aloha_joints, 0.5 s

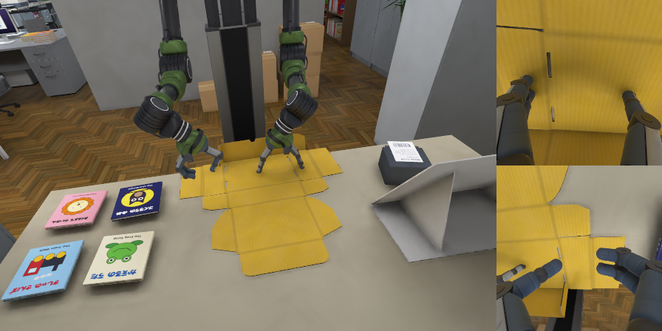R joints 5 21 74 46 -98 89, 590 -170 88, 0 10 -100, 3 -99 -10, 45, tips 0 -32 130, 12 31 131, -12 31 131. L joints -9 9 81 39 -83 96, 515 86 16, 1 1 -100, 1 -100 -1, 126, tips 0 75 145, 12 -75 147, -12 -75 146. Torso joints 685. Base. Camera 1246 -61 595, -80 4 -61, 11 99 -8
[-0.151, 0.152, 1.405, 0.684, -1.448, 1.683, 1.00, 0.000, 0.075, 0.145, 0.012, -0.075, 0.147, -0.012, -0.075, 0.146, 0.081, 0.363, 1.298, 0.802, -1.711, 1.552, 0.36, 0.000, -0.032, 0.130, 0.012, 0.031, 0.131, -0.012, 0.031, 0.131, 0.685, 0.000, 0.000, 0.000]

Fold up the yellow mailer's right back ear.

[-0.161, 0.152, 1.387, 0.668, -1.441, 1.683, 0.93, 0.000, 0.074, 0.146, 0.012, -0.075, 0.147, -0.012, -0.067, 0.149, 0.067, 0.592, 0.686, 0.803, -1.436, 1.291, 0.36, 0.000, -0.032, 0.130, 0.012, 0.031, 0.131, -0.012, 0.031, 0.131, 0.685, 0.000, 0.000, 0.000]
